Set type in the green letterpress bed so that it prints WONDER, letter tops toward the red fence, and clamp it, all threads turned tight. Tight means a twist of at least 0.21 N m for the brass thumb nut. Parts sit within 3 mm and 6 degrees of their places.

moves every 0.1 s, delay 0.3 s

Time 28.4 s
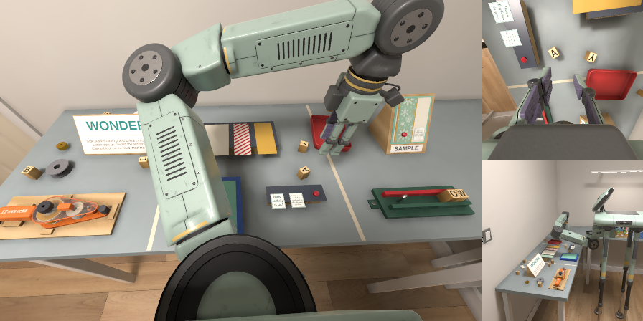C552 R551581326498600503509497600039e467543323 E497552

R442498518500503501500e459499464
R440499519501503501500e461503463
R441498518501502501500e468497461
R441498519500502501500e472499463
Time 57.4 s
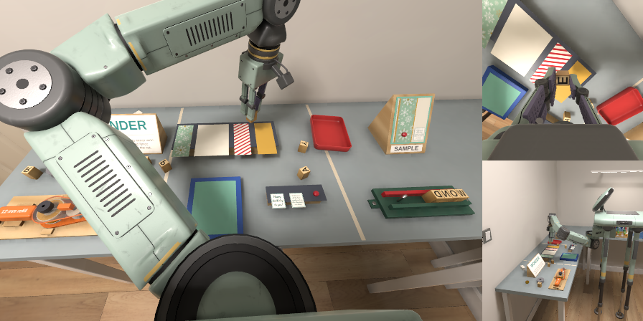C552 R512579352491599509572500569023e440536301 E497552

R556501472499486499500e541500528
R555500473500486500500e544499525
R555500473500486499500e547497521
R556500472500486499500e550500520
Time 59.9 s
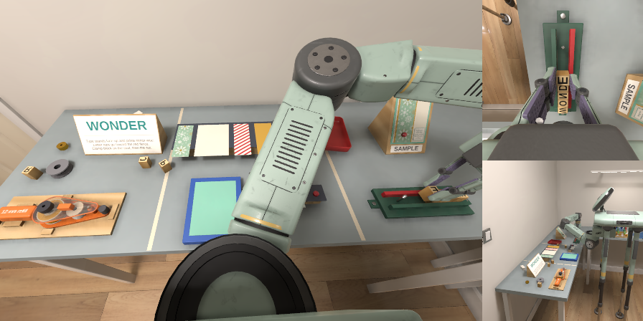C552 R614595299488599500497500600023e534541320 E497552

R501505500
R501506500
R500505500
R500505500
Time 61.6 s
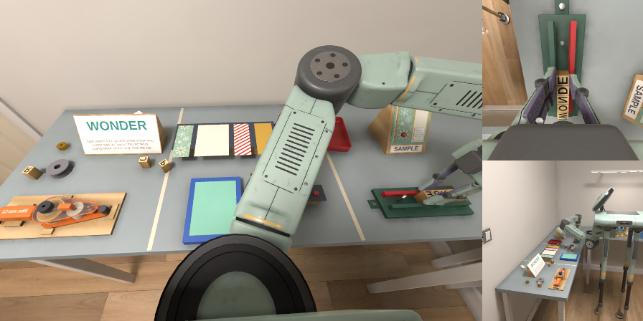C552 R616601299488599500498500600024e536543321 E497552

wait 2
R499487500
R496473500500500500507
R482464501500501499500
R465464503
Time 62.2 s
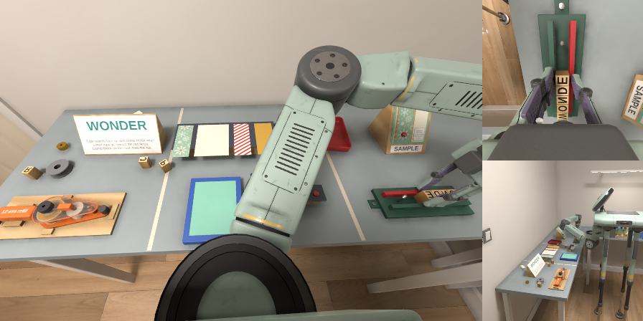C552 R616601300488599500498500600032e536543321 E497552

R451477505
R442490505500500500500
R438498505500501500500
R438500505499501500500
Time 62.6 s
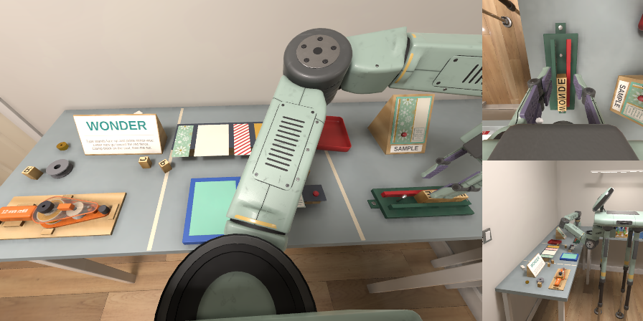C552 R608587300489599500499500600039e528537321 E497552

R440501504499501500500
R439501504
R437500505500501500500
R438500505e437515491
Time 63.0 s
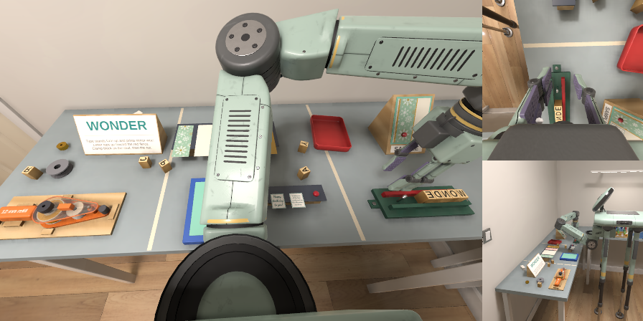C552 R582584303490600501500499600039e502534325 E497552

R438501505499501500500e438521488
R439501505e439519481
R439501505499501500500e436507467
R438501505e435500454
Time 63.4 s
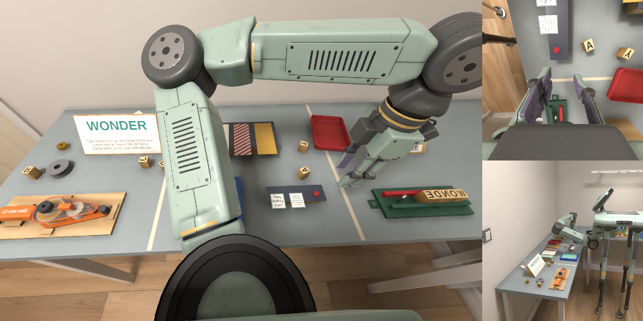C552 R556584305492600501501499600039e474538323 E497552

R438500505500501500500e438498445
R437500505e443499438
R439500504500501500500e452500434
R439501504e459501430
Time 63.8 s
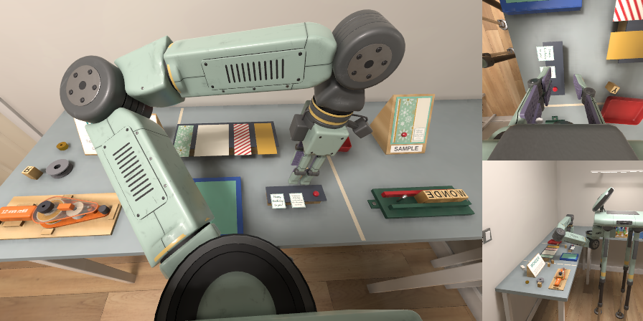C552 R529584307493600500502500600039e446543310 E497552

R438500505500501500500e467499426
R440500505500502500500e478497430
R440500505e484503438
R438500505500501500500e490502440
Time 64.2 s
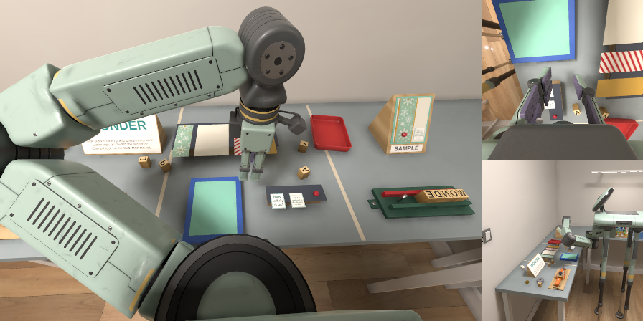C552 R502584310494600501504500600039e422544281 E497552

R438500506e495502447
R438500506500501500500e500499454
R439500505e504494459
R438500505500501500500e504497467
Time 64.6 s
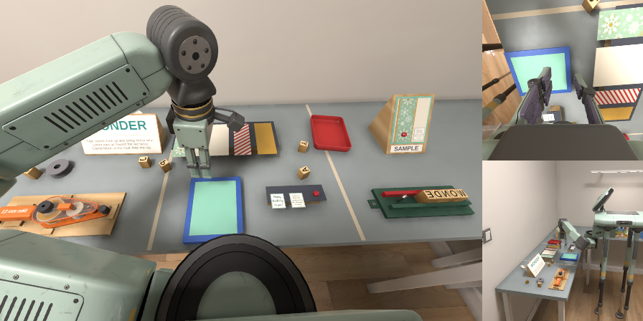C552 R476585312495600501506500600039e414545253 E497552

R439500505500501500500e500507479
R439501506500501500500e501503485
R437501506500501500500e504494487
R438500506
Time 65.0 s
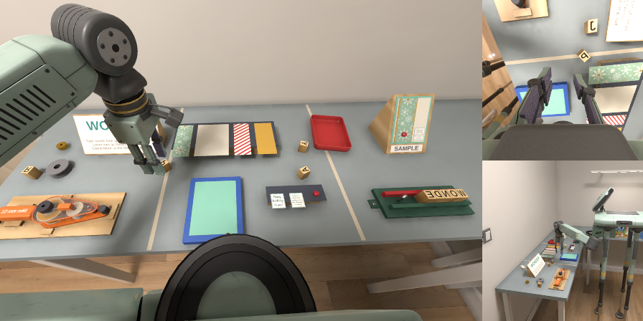C552 R449584315496600500507500600039e414544235 E497552

R440500506500501501500
R438501506500501500500
R439501506
R439501506500501500500
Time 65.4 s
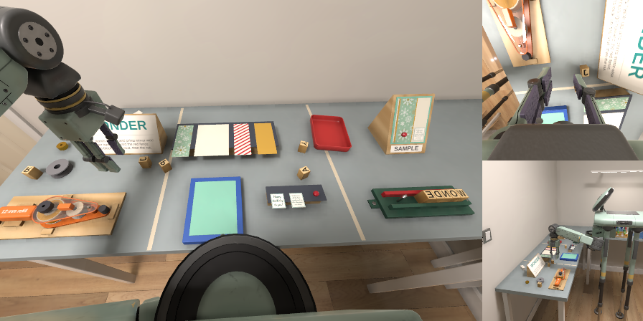C552 R423584317498600500509500600039e415545230 E497552

R438501506
R439501507
R439500507501501501500
R441502506
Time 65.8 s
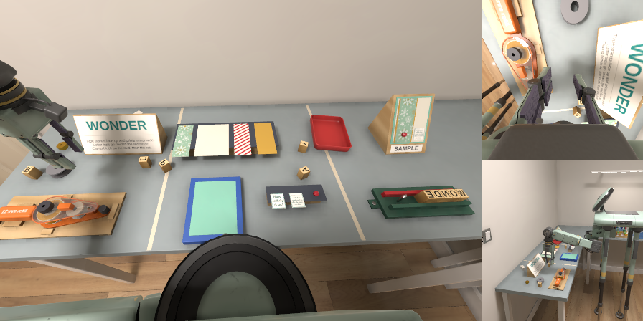C552 R396584319500600500511500599039e413549234 E497552

R443507506500500501500
R451513506
R469519505500501501500
R488521503
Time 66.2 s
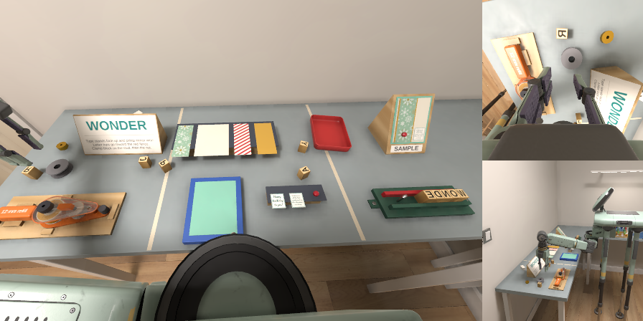C552 R369584321501600501512499599039e412550246 E497552

R497514502
hold
R500501501
hold
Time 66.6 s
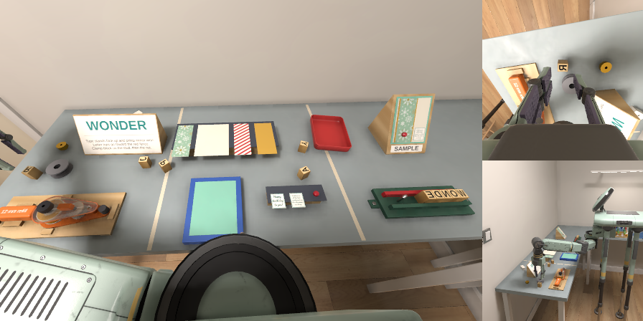C552 R355591323501600500513500599039e412553257 E497552

R500502500
R499507501
R497514501500501500500
R498519500500502500500
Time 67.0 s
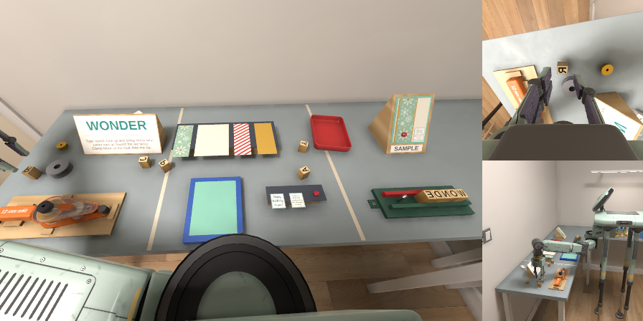C552 R355593323500600500513500599039e412554256 E497552

R499521500500503500500
R500518500
R500513500
hold
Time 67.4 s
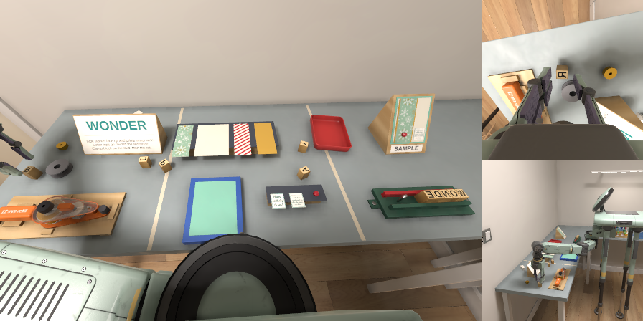C552 R354598323500600500514500599039e411556256 E497552

R500501500
R500500500500500500482
hold
hold
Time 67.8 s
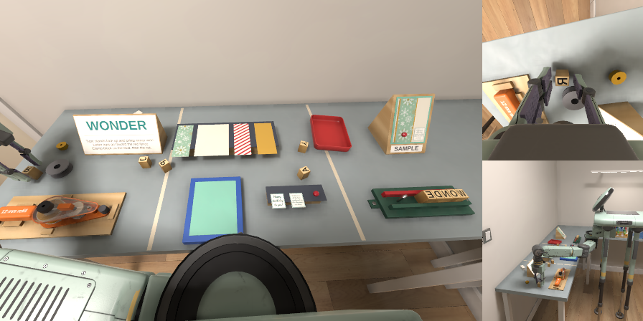C552 R354604323500600500516500599039e411559254 E497552

hold
hold
R500500500500500500496
hold
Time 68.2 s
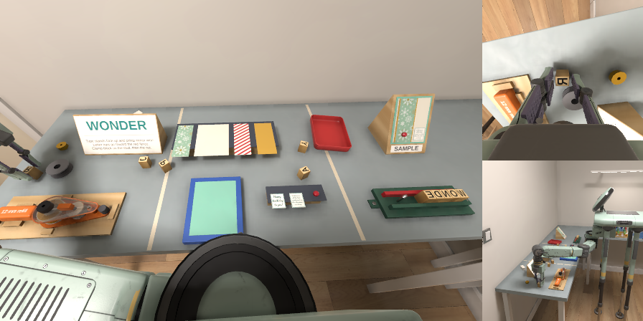C552 R354604323500600500516500599029e411559254 E497552

hold
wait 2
R500486500
R503471500500502500500
R513458499500507500500
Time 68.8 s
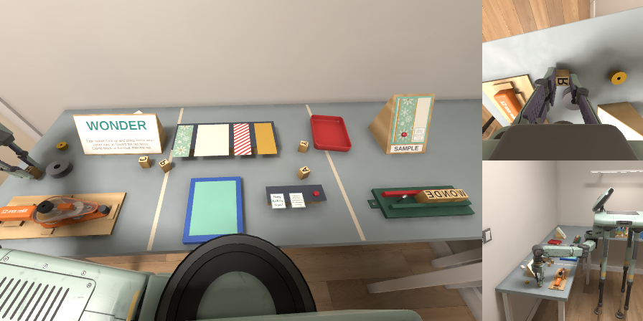C552 R354604323500600500516500599023e411559254 E497552

R524454498500511500500
R540459497500514500500
R552473496499515500500
R557485495499515499500e505484468
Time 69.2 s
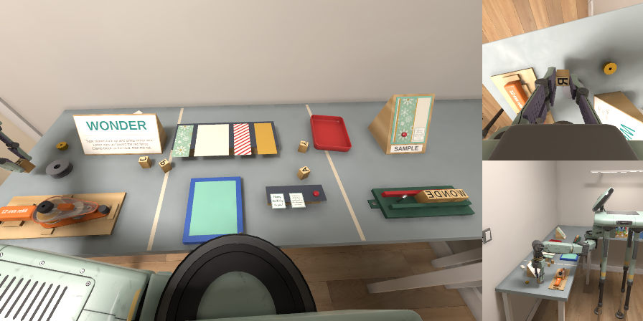C552 R357593323500600500520500598023e412554255 E497552

R560494494500516498500e506485469
R562499494500518498500e505492473
R562501495500519498500
R562500495499519499500
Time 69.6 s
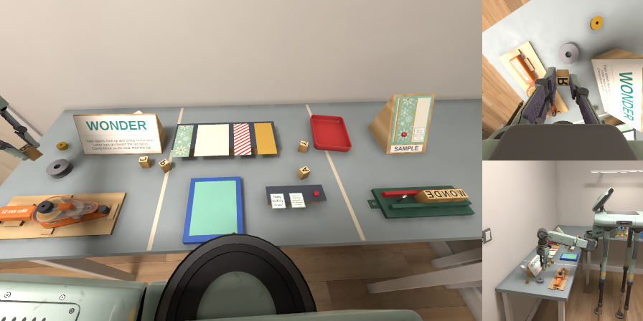C552 R377580321498600500541501591023e414546242 E497552

R562500495499519499500
R562501496500520498500
R562501495500521498500
R562501495499521499500e500499502
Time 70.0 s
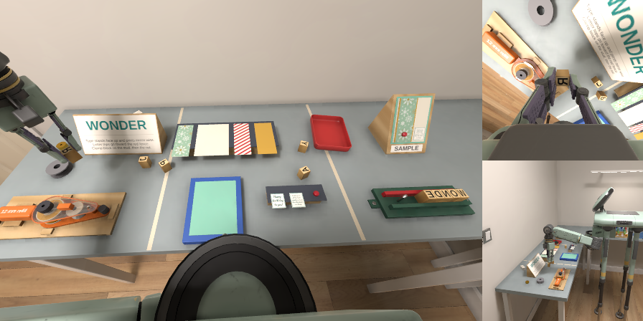C552 R404579319498600500565501576023e415543232 E497552

R564501495499522499500e499498507
R562500496500523498500e498499512
R561500496500523498500e498499517
R563500496500523499500e499496523
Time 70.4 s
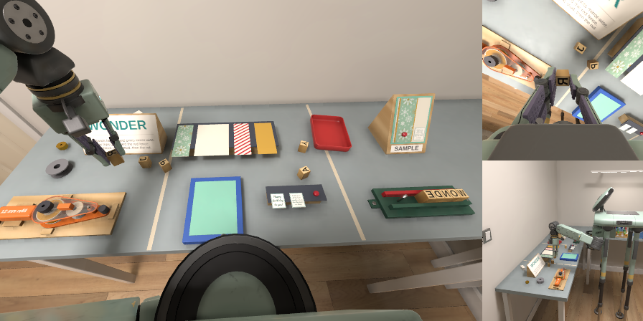C552 R431579316499600500585501553023e416543231 E497552

R564500496500523499500e500494529
R563500495499523499500e501493534
R563501495499524499500e502497544
R562501496500523498500
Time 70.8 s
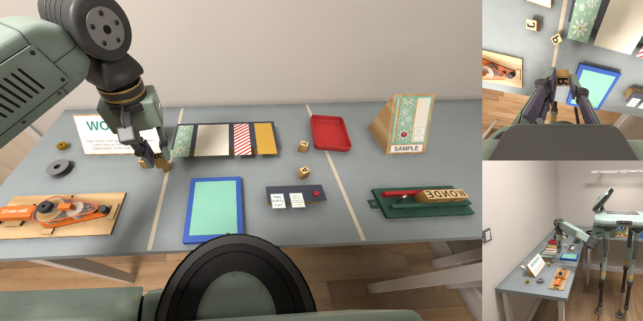C552 R458579314499600500598501521023e415542238 E497552

R563500496500523498500
R563500495500523499500e518485553
R564500495500524499500e523488559
R564500496500524498500e529501572
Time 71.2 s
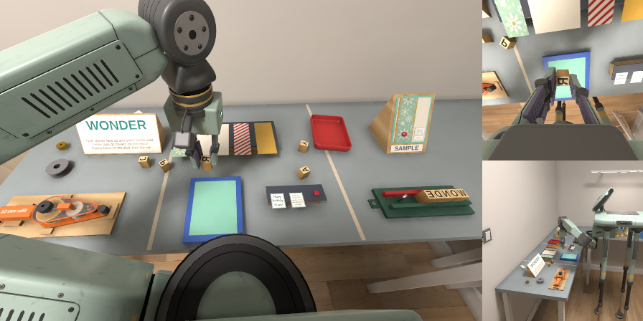C552 R485579311499600500599501486023e417538256 E497552

R563500496499523498500e536503572
R562500496499522499500e545504569
R563500495500522499500e552503563
R564500495500521499500e558502556
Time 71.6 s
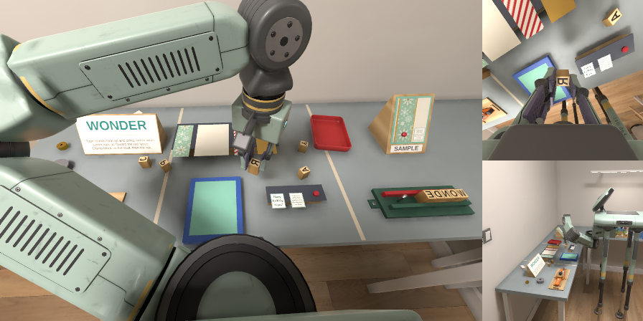C552 R512580309499600500588501453023e428534282 E497552

R563500495500520499500e562505550
R563500495500521499500e564504541
R564500495500521498500
R563500495501519498500e567508527
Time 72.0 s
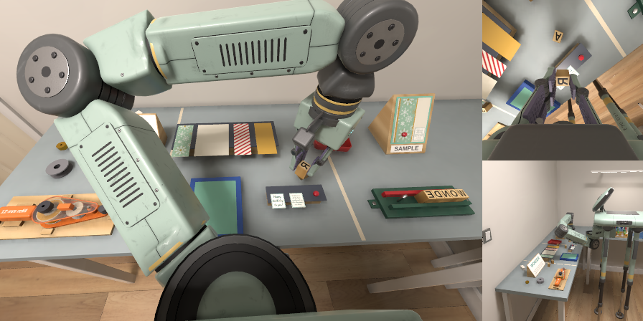C552 R539579306499600500568501427023e451534309 E497552

R563500495501518499500e569513523
R564501495500518499500e569508514
R564501495500517499500
R562502495500515499500
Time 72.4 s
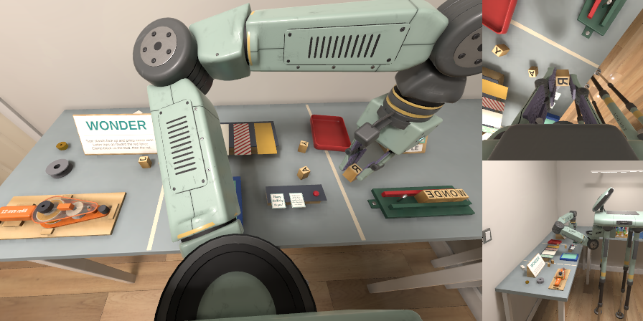C552 R565579304499600500544500410023e480536324 E497552

R561507496500515499500
R550520497500513498500
R538533498500511498500
R520534500501507499500
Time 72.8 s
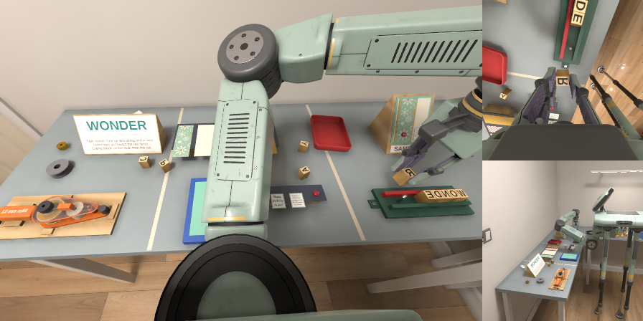C552 R593580301499600500519500402023e509538327 E497552

R507527500
R501515500
hold
hold
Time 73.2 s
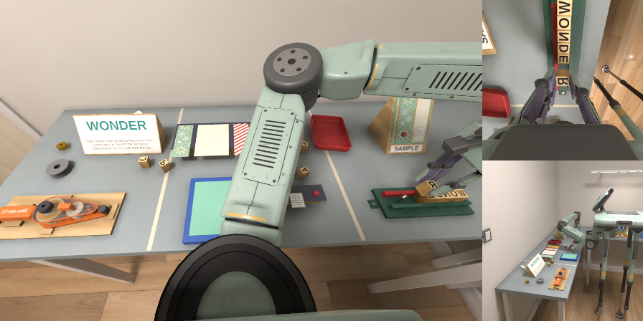C552 R609591300499600500503500400023e524545326 E497552

hold
R500501500
R501503500
R501505499
R501505500
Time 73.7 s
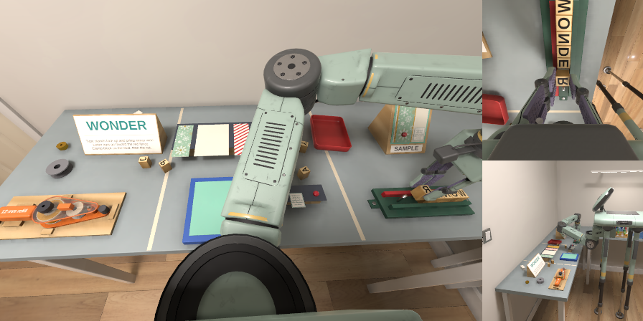C552 R609595300500600500503500400023e524547327 E497552

R501505500
R501505500
R501505500
R501505500500499500500
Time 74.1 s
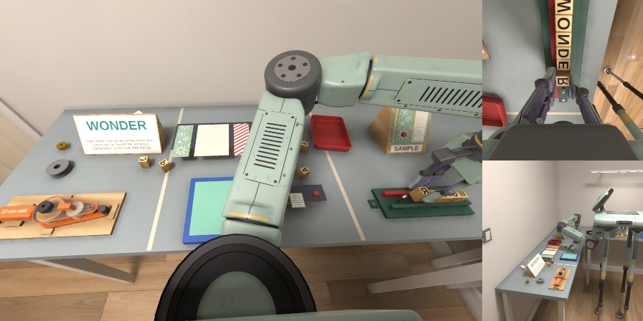C552 R610597300500600500503500400023e525547327 E497552

R501506501
R500506501
R500504501
R502503501500500500500
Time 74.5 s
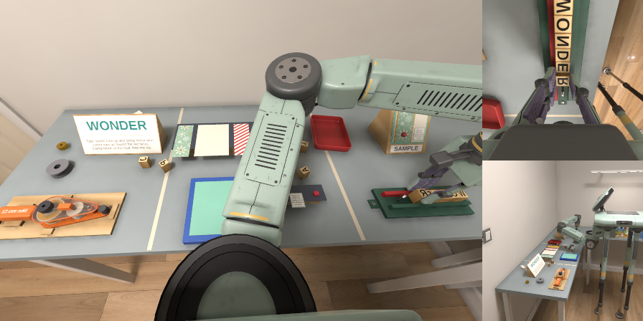C552 R610599299500600500504500400023e525548327 E497552

hold
R501501500
R500501500500500500510
R500501500500500500509
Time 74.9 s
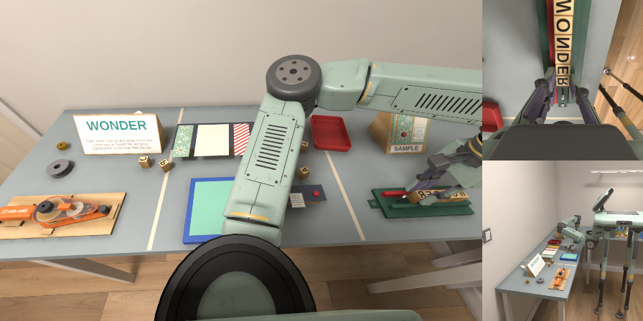C552 R611601299500600500504500400023e525549327 E497552

hold
hold
hold
hold
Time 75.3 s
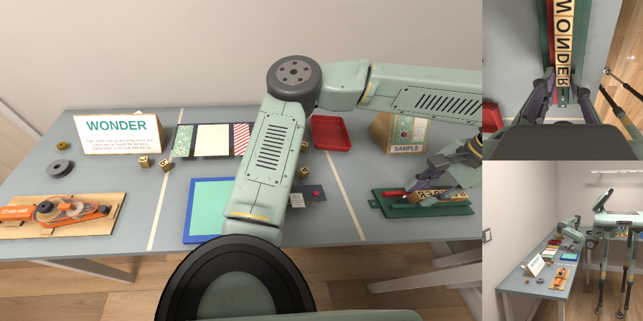C552 R611601299500600500504500400030e525550327 E497552

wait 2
R499486501500499500500
R495473502500497500507
R478471508500490500500
R460477516500483500500
R448485521500478500500e443486504
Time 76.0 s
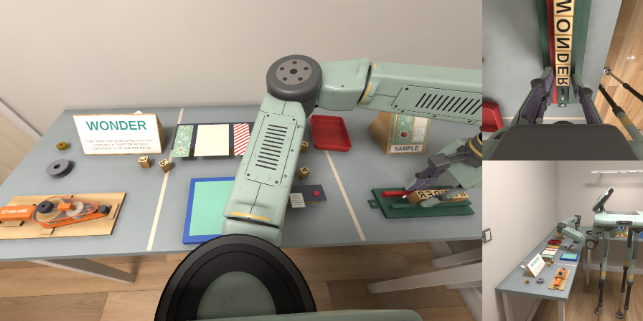C552 R611599299500600500504500400032e525549327 E497552

R444492522500476500500
R443496522499474500500
R441496524499472500500
R442496523499471501500
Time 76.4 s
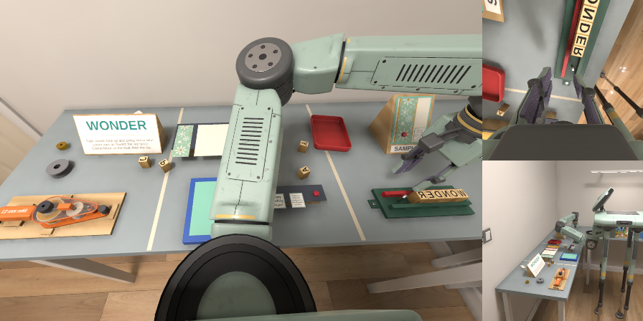C552 R599589304500600500522500403039e509542328 E497552

R441496523499470501500
R441496523500468501500
R442497523500467501500e444494474
R443497522499467501500
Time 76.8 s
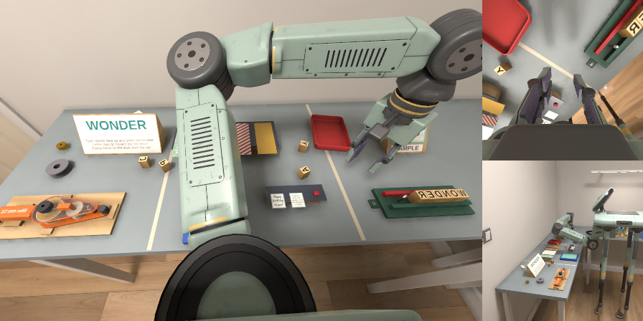C552 R571586316501600500563499422039e482540326 E497552

R442496523499466501500
R441496523500464500500
R443496522500464500500
R442496523500464501500e466495463
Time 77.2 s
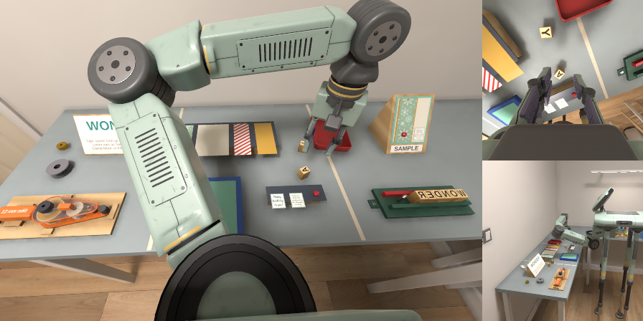C552 R546585326501600500592499460039e457539316 E497552

R442496523500464501500e471493463
R443496522500464501500e476494465
R442496523500463500500e480495468
R443496523500464500500
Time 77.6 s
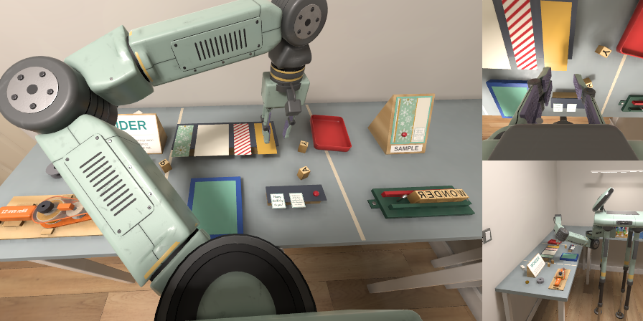C552 R520583336502600500599498514039e438538300 E497552

R443496523500464501500
R444496522501465501500
R442495523501464501500
R442495523500464501500e493507492
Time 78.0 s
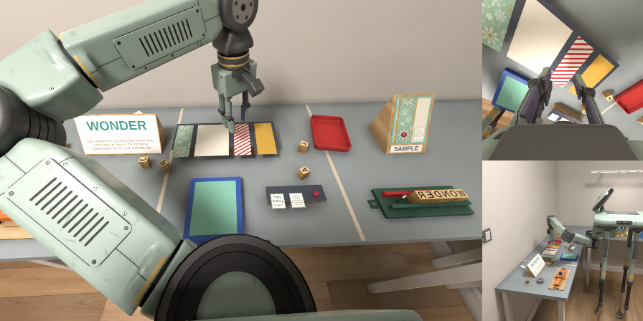C552 R495581346502600500576498565039e428537286 E497552

R443496523500465501500e495509498
R443497523501467501500
R443496523501468501500
R444496523501469501500
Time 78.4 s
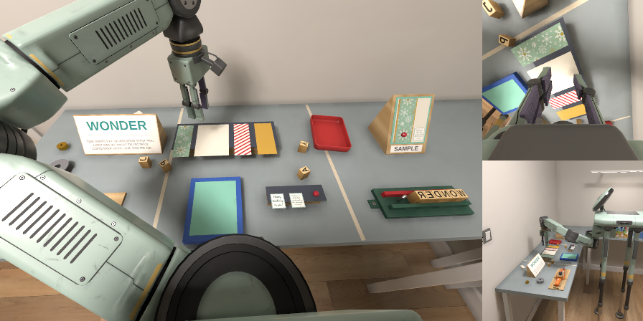C552 R470579356501600501532499595039e425537280 E497552

R444497524501470501500
R444496523500471501500
R443498524500472501500
R444505524501474501500
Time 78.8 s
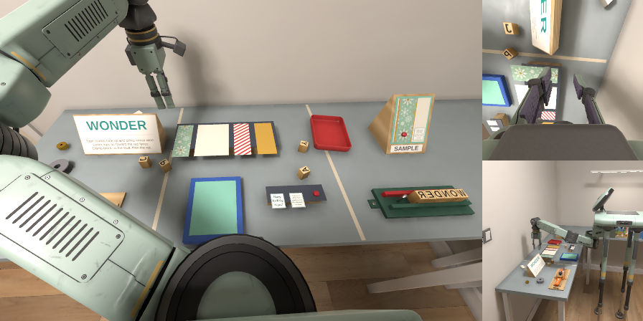C552 R445577367500600502483498598039e425537280 E497552

R448514522501476501500
R458528518501478501500
R472539514501482502500
R485538509500488502500
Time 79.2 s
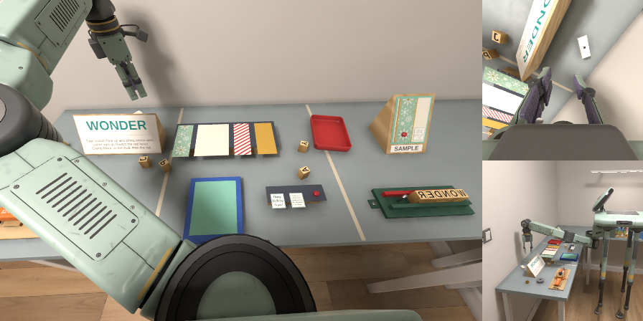C552 R420577376500600501443499582039e429539289 E497552

R495529504500495501500
R501515502501499501500
hold
R501500501
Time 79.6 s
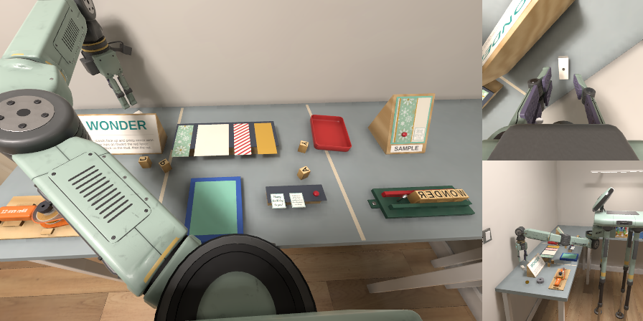C552 R406591382499600501423499563039e430547296 E497552

hold
R500502500
R500511500501499501500
R499520500501498501500
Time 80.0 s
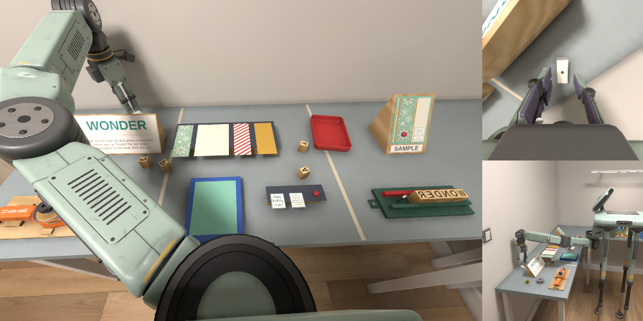C552 R406595382498600501422497563039e429549295 E497552

R499522500
R500518500500499500500
R500510500
R500503500
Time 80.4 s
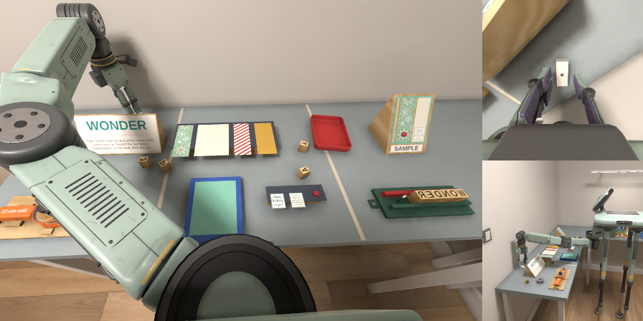C552 R406599382497600502421496561039e427550294 E497552

hold
R500500500500500500481
hold
hold
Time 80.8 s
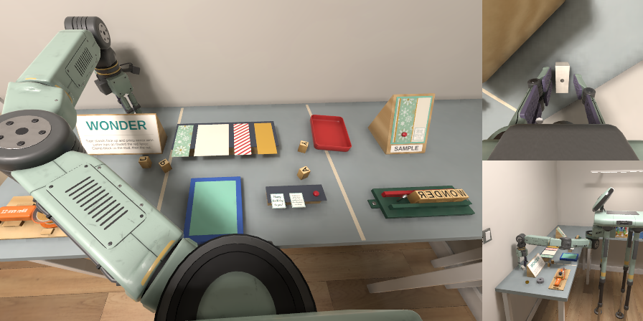C552 R406604382497600502421496561039e426552293 E497552

hold
hold
hold
hold
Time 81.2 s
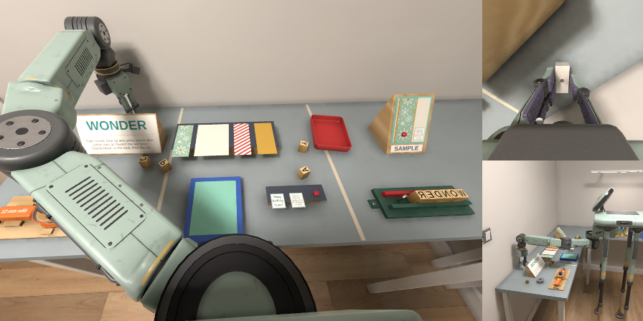C552 R406604382497600502421496561024e426552293 E497552

R500500500500500500495
hold
hold
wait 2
R500486500
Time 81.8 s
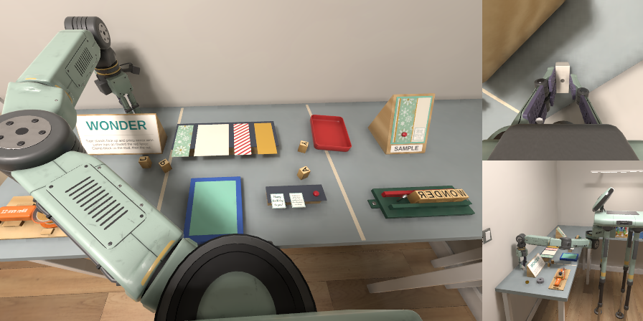C552 R406604382497600502421496561023e426552293 E497552

R502471499500501500500
R507455497500503500500
R513448494500504500500
R524448490500504500500
R536454485500505500500
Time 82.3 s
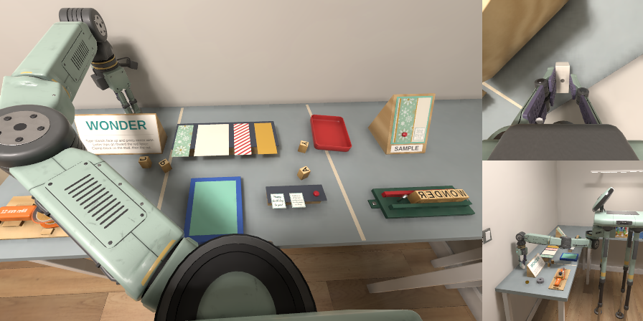C552 R406598382497600503421496561023e427550293 E497552

R546468481500506500500
R552481478499507499500
R556492477499507499500
R557499476499506499500e494495484
